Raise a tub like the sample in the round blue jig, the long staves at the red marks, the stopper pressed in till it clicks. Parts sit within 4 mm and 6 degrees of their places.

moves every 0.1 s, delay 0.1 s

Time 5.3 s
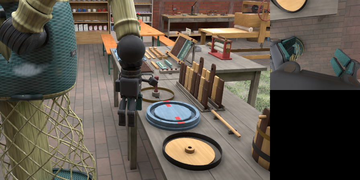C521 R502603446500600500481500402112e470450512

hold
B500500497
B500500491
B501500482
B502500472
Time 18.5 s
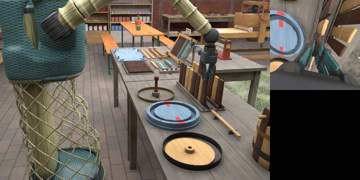C521 R605617602500600499599500514013e513483608

R452493492500514501500e478470507
R445497490500516500500e477470506
R440499489500517501500e476470507
R437499490500518501500e476472506
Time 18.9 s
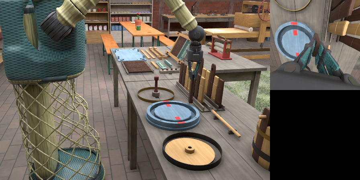C521 R583614598501600500600499491013e503469611

R437499490500519501500e475474505
R438498489500518501500e476475503
R439497489500517501500e477477502
R444498491500516501500
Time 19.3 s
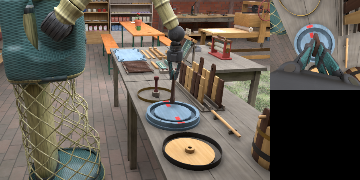C521 R555614594501600500594499465013e493457613

R451498492500515501500
R461499494500512501500
R470502495500509501500
R481505497500505501500
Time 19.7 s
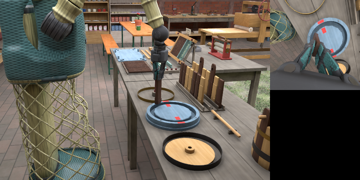C521 R535613591501600500585500447013e484449612

R491507499500502501500
R498506500
hold
R500500500
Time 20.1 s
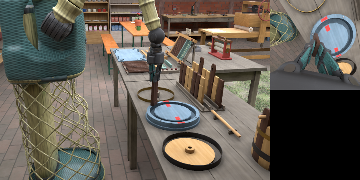C521 R532616590499600500583500444013e485449610

hold
hold
hold
R502502502
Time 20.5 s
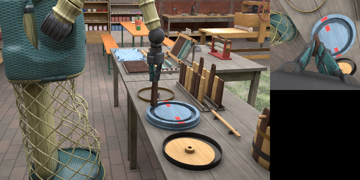C521 R532616590500600500583500444013e485449610

R504505503
R504507503
R502508502
R499509501
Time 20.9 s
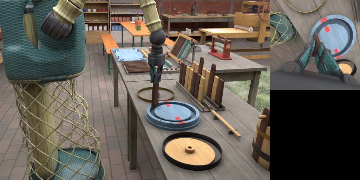C521 R533619591499600500583500444013e487451610

R498510501500500499500
R499510501
R500510501
R500508501
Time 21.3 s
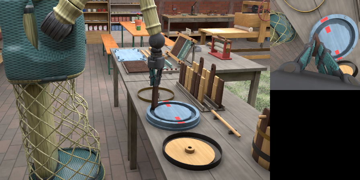C521 R533623591500600500583500444013e490454609

R500505501e504505505
Re501503505
hold
hold
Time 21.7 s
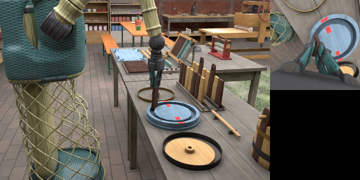C521 R533625592500600500583500444013e492456609

hold
R500501500500500500517
hold
hold
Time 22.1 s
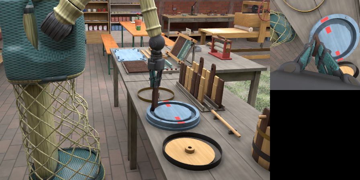C521 R533625592500600500583500444017e492456609

hold
hold
hold
hold
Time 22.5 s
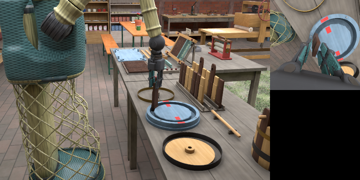C521 R533625592500600500583500444030e492456609

hold
R500498500
R500496500
R499493501
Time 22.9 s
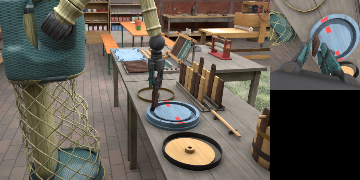C521 R533625591500600500583500444030e492456609

R499490501
R500485500
R503481501
R515483505500496500500
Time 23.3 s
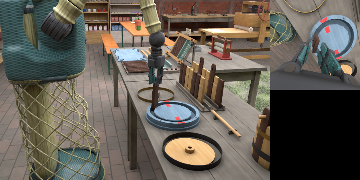C521 R533620592500600500583500444030e488453611

R528488510500491500500
R539493514500488501500
R546495517500486500504
R551496519500484500500e514516512
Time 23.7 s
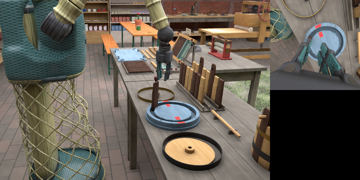C521 R547615596500600500590500456030e487453615

R555497520500483500500
R559497522500482499500
R560497522500481499500e521523502
R559497521500482499500e521525502
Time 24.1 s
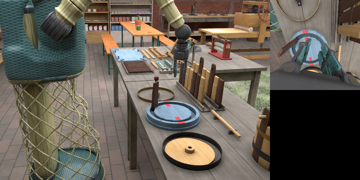C521 R571613605500600500598500481034e495461618

R557497521500483499500e522527499
R551499519500484499500e521526497
R546500516501485499500e519525497
R537501513501488499500e517523497
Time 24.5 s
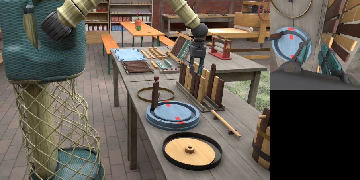C521 R595612613499600499600501507034e505473619

R528503511500491499500
R517506507500495499500
R508507503500498499500
R502505500
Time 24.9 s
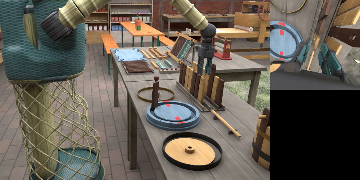C521 R606614617500600499598501518034e511482618

R500503500
hold
hold
hold
R499509500
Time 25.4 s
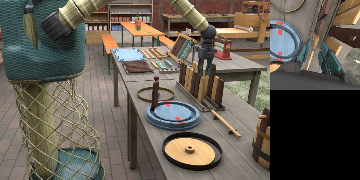C521 R606615617500600499598500519034e512483618

R499519500
R500523500
R500521500
R499514500
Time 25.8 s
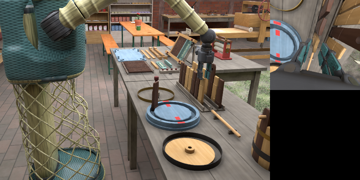C521 R606622617500600499598500519034e514487618

R499507500
hold
R500501501
R500500501500500500466
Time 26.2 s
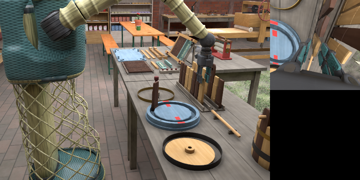C521 R606626617500600499598500518034e515489617

hold
hold
hold
R500500500
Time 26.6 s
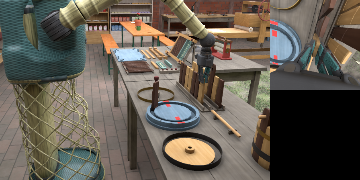C521 R606626617500600499598500518013e515489617

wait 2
R500498500
R500496500
R500493500
R499489500
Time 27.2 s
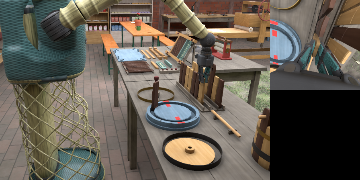C521 R606626617500600499598500518013e515489617

R499484500
R498480499e493488501
R487481493500502500500e489481500
R474486486500504500500e486475496
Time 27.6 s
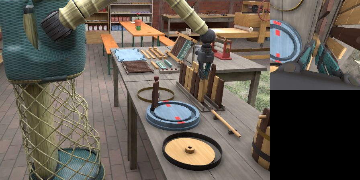C521 R606619617501600499598500518013e513485617

R465489479500505500500e483471493
R458492475500505501500e482471491
R453494473500506501500e481470489
R449495471500507501500e480470487
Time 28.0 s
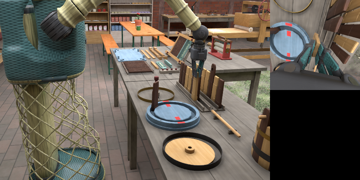C521 R591615608501600499599499512013e505473615

R446496469500508501500e479471485
R444497468500508501500e479473484
R444498468500507501500e480475484
R446498469500507501500
